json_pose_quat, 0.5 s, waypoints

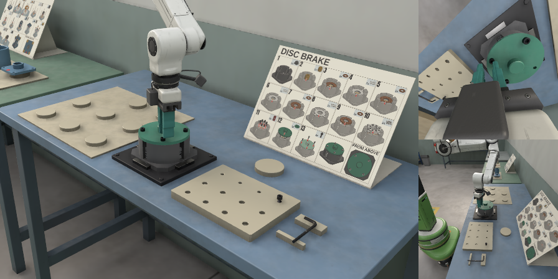R 610 -206 114, 0 0 -100, 40 92 0, 22. Base. Camera -156 -1061 641, 66 61 -43, 69 -73 3
{"arm": {"position": [0.610, -0.206, 0.114], "rotation": [0.001, -0.204, -0.979, 0.001], "gripper": 0.022}, "base": [0.000, 0.000, 0.000]}

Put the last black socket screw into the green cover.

{"arm": {"position": [0.628, -0.287, 0.126], "rotation": [0.001, 0.290, -0.957, 0.001]}}
